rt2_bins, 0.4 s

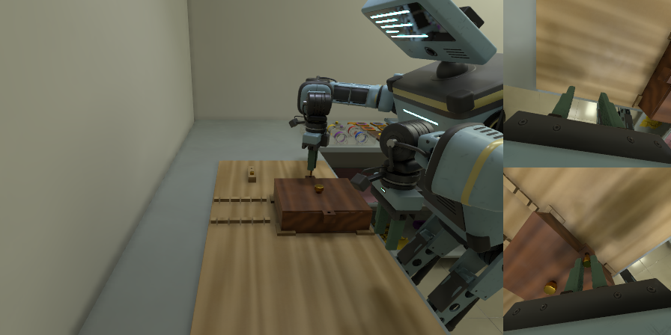R 412 -120 125, 0 1 -100, -51 -86 -1, 15. L 356 299 141, 0 0 -100, -1 -100 0, 45. Base. Camera 663 809 511, -5 -92 -39, -100 5 2

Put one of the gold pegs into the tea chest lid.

0 128 128 121 128 128 128 255 128 128 128 128 128 128 151 128 128 128
